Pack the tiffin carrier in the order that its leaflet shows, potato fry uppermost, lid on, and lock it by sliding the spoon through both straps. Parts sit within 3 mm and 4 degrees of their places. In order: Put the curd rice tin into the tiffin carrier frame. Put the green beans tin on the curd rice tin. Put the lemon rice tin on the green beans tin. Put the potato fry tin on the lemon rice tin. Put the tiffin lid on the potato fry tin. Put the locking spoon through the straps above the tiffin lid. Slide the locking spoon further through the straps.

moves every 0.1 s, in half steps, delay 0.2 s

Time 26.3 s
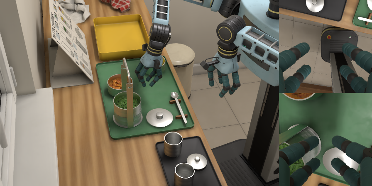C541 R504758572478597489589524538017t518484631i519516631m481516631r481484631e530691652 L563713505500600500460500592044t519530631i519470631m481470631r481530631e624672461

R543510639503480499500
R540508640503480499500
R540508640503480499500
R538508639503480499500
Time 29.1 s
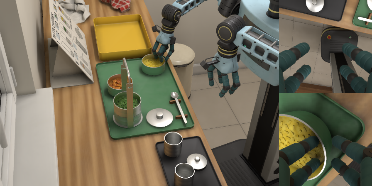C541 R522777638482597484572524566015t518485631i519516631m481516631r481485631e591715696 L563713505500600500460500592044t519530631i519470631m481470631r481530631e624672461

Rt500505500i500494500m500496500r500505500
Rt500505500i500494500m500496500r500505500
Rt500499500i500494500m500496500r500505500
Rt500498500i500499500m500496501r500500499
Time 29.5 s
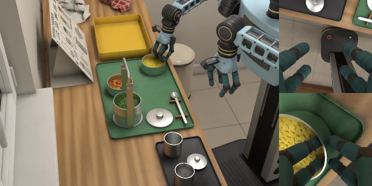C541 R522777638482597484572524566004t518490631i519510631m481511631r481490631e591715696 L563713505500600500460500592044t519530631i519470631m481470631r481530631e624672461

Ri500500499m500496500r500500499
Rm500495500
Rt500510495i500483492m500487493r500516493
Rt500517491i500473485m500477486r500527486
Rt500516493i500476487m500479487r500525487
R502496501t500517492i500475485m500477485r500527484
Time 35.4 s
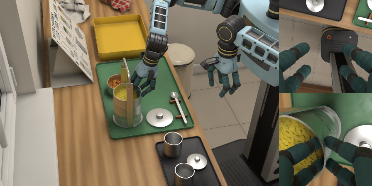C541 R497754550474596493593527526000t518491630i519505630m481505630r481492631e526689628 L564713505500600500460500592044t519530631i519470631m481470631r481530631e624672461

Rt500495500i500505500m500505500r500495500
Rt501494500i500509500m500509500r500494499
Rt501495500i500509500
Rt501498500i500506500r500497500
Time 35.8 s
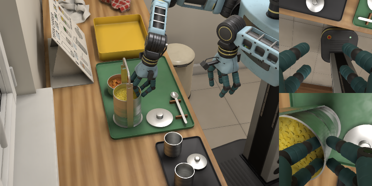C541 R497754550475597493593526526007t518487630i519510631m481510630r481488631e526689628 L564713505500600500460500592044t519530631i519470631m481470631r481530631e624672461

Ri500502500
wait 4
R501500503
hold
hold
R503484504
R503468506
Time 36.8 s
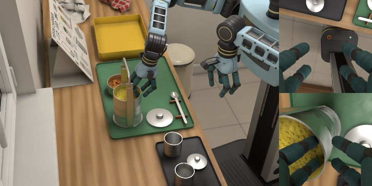C541 R496755550475597493593526526017t519484631i519516631m481516631r481484631e526689628 L564713505500600500460500592044t519530631i519470631m481470631r481530631e624672461

R508448520
R515440540
R528458573
R538486605501502498500e518490600
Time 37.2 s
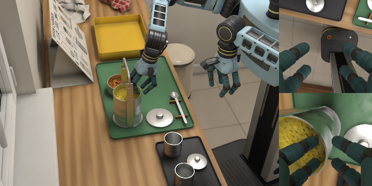C541 R497749552475597493593526526017t519484631i519516631m481516631r481484631e527687631 L564713505500600500460500592044t519530631i519470631m481470631r481530631e624672461

R533516628501504498500
R520532634
R491548626502504496500
R460558612502504496500
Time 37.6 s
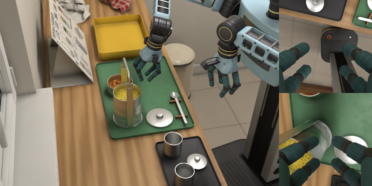C541 R502746566474596493593526525017t519484631i519516631m481516631r481484631e529685645 L564713505500600500460500592044t519530631i519470631m481470631r481530631e624672461

R436562593502506496500
R426560577
R439546556503504499500
R456532538
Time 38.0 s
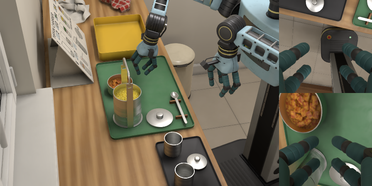C541 R495756587476597494594525522017t519484631i519516631m481516631r481484631e535693662 L564713505500600500460500592044t519530631i519470631m481470631r481530631e624672461

R478516520e500498500
Re499494497
R499500502
hold
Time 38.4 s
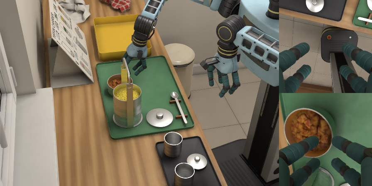C541 R488762593477597495595524522017t519484631i519516631m481516631r481484631e535695663 L563713505500600500460500592044t519530631i519470631m481470631r481530631e624672461

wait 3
R503498499
hold
hold
L501502503502502501500
L499508511506508501500
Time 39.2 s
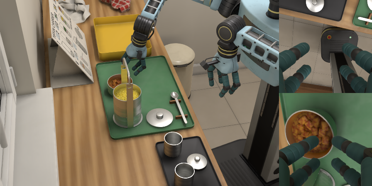C541 R487762593476597495595524521017t519484631i519516631m481516631r481484631e535694663 L564713505500600500460500592044t519530631i519470631m481470631r481530631e624672461

L494524524514518503500e496504498
L489542544524532506500e496506498
L483558563536548509500e496510495
L479570584547560518500e495518493
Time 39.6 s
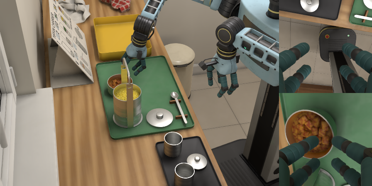C541 R487762593476597495595524521017t519484631i519516631m481516631r481484631e535694663 L562716509499600507468493595044t519530631i519470631m481470631r481530631e624673461

L478578599558566528500e496522491
L477578610565566540500e499526488
R503498499 L475572613569562554500e499528488
L472564605567552566500e500532487
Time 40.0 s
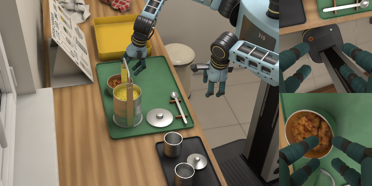C541 R487762593476597495595524521017t519484631i519516631m481516631r481484631e535694663 L558729526495593537507463593044t519530631i519470631m481470631r481530631e622676460

L468556592561538577500e504534484
L465548567549520584500e503536486
L463546541535504588500e505536487
L463546510518488586500e506534488
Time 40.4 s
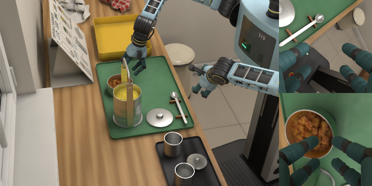C541 R488762593476597495595524521017t519484631i519516631m481516631r481484631e535694663 L552739543476567570549446569044t519530631i519470631m481470631r481530631e622680458

L466550482501476577500
L475552462486468567500e506530489
L486552450474466554500e505526491
L495548445469468542500e503522495
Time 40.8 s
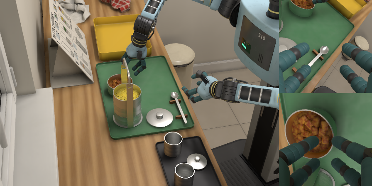C541 R488762593476597495595524521017t519484631i519516631m481516631r481484631e535694663 L545745544447547571563465570044t519530631i519470631m481470631r481530631e622684456

L501544446466472530500e503516495
L505534455472478519500
L507522470480484512500
L506512485
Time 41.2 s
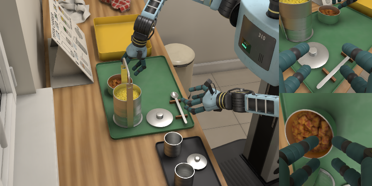C541 R488762593476597495595524521017t519484631i519516631m481516631r481484631e535694663 L543753534426542552555493583044t519530631i519470631m481470631r481530631e624688455

hold
hold
hold
hold
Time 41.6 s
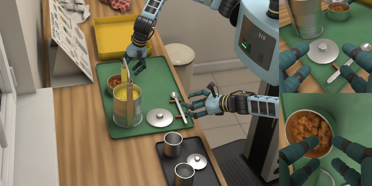C541 R488762593476597495595524521017t519484631i519516631m481516631r481484631e535694663 L544755531422542546550500586044t519530631i519470631m481470631r481530631e624689455

R502510501
R502522501
R502540501
R503552499
R503556499
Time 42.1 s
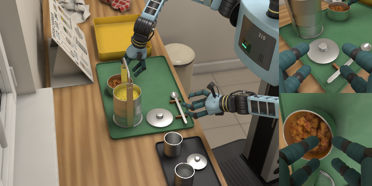C541 R487765593476597495595524521017t519484631i519516631m481516631r481484631e534695663 L544755531422542546550500586044t519530631i519470631m481470631r481530631e623689455

R502550501
R502540501
R504532502
hold
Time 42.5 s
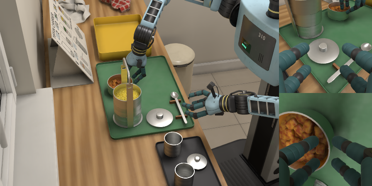C541 R487774593477597495595524522017t519484631i519516631m481516631r481484631e533698661 L544755531422542546550500586044t519530631i519470631m481470631r481530631e623689455

R502510501
R502502501
Rt500504500i500496500m500496500r500505500
hold
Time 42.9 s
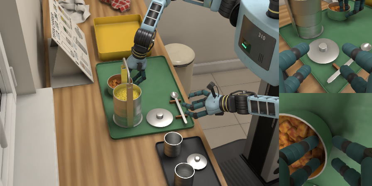C541 R488777593476597495595524521017t519484631i519516631m481516631r481484631e533699661 L544755531422542546550500586044t519530631i519470631m481470631r481530631e623689455

Rr500505500
Rt500504500i500496500m500496500r500505500
Ri500496500m500496500r500505500
Rt500504500i500496500r500505500
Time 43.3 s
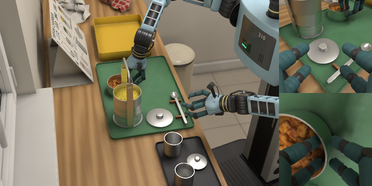C541 R488777593476597495595524521009t519487631i519513631m481513631r481489631e533699661 L544755531422542546550500586044t519530631i519470631m481470631r481530631e623689455

Rt500504501i500496501m500496501r500501500
Rt500502501i500498501m500496501r500499500
Rt499500500i500499500m500499500r500502499
Rt500509495i500486493m500487493r500517492
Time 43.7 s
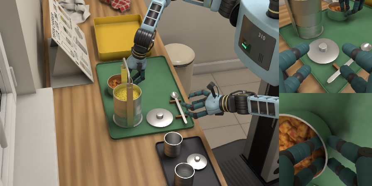C541 R488777593476597495595524521002t519491632i519509632m481509632r481490632e533699661 L544755531422542546550500586044t519530631i519470631m481470631r481530631e623689455

Rt500518490i500474484m500476485r500529483
Rt500521488i500470480m500471481r500532479
R503496499m500472481
R503488499i500471480m500471480r500532478
R503474499t501520488i500470479
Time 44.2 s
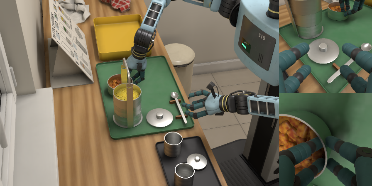C541 R488777593477597495595524521000t518493630i519507630m481507630r481493631e533699661 L544755531422542546550500586044t519530631i519470631m481470631r481530631e623689455

R502448501m500470479r500532477
R502426501r500533476
R502408501t501521487i500468477m500469477r500534475
R503400499
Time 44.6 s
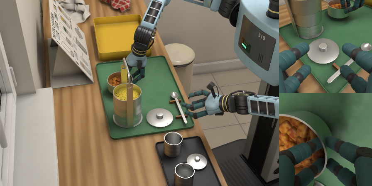C541 R488770593477597495595524522000t518493630i519507630m481506630r481494631e534697662 L544755531422542546550500586044t519530631i519470631m481470631r481530631e624689455

R503394499
R503394499e508466502
R502398501e507466499
R500406500e505468496
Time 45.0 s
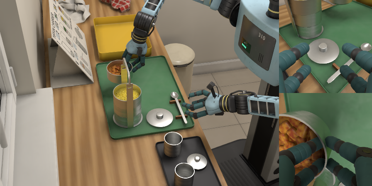C541 R488755593476597495595524521000t518493630i519507630m481506630r481494631e535694664 L544755531422542546550500586044t519530631i519470631m481470631r481530631e624689455

R501424498
R503446499
R503470499
R502486501
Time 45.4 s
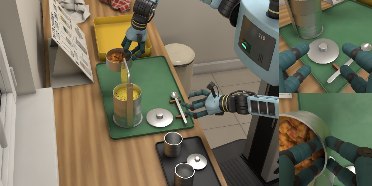C541 R488740593477597495595524522000t518493630i519507630m481506630r481494631e537688664 L544755531422542546550500586044t519530631i519470631m481470631r481530631e624689455

hold
hold
hold
R513498496499500502500
R528498490
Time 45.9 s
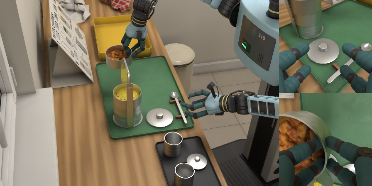C541 R487738593477597495595524522000t518493630i519507630m481506630r481494631e537688664 L544755531422542546550500586044t519530631i519470631m481470631r481530631e624689455

R557498478499498502500
R581498465
R602498451499496502500
R607498436497496501500
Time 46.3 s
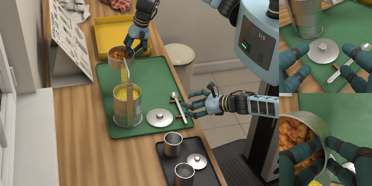C541 R493739591476597495594524522000t518493630i519507630m481506630r481494631e537687664 L544755531422542546550500586044t519530631i519470631m481470631r481530631e624689455

R601498419e481470450
R587498401498496499500
R568498387500496500500
R547500378
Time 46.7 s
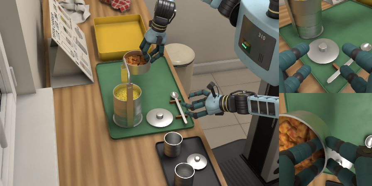C541 R508739582475597494594525523000t518493630i519507630m481506630r481494631e535685660 L544755531422542546550500586044t519530631i519470631m481470631r481530631e624689455

R522500383
R496502399497498501500
R467502429496498503500
R444504455495498504500
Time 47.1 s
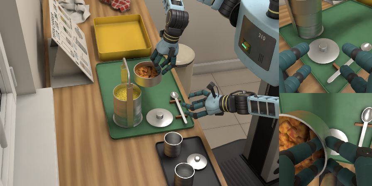C541 R517739562476597494594525525000t518493630i519507630m481506630r481494631e530680642 L544755531422542546550500586044t519530631i519470631m481470631r481530631e623689455

R428504474496498507500
R422504485496500507500
R425504488496500507500e496508482
R433504490496500507500e498506483
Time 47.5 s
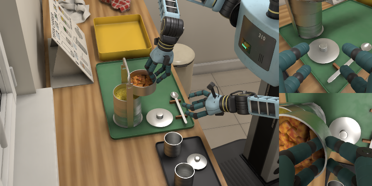C541 R508740551474596493593527526000t518493630i519507630m481506630r481494631e528682631 L544755531422542546550500586044t519530631i519470631m481470631r481530631e624689455

R454508494
R474510498
R490510502i499468477m499469477r499534474
R501506503i499468477m499469477r499534474
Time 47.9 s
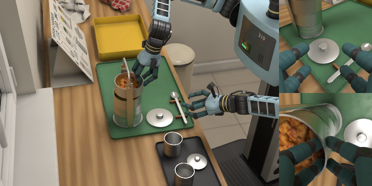C541 R497741550472596491592529525000t518493630i519507630m481506630r481494631e528683629 L544755531422542546550500586044t519530631i519470631m481470631r481530631e624689455

R505502503i499468477m499469477r499534474
R507500504i499468477m499469477r499534474
R505498503501500498500i499468477m499469477r499534474
R501500503502500496500i499468477m499469477r499534474
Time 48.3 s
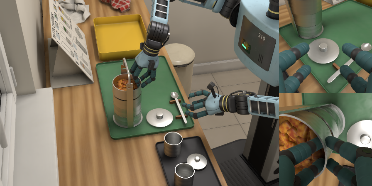C541 R497743550472595491592530525000t518493630i519507630m481506630r481494631e528683629 L544755531422542546550500586044t519530631i519470631m481470631r481530631e624689455

R499500502503500495500i499468477m499469477r499534474
R497502501502500492500t501516491i499475484m499476484r499527482
Rt500506498i500491496m500491496r500510496
R500500500t500499500i500501500m500501500r500499500
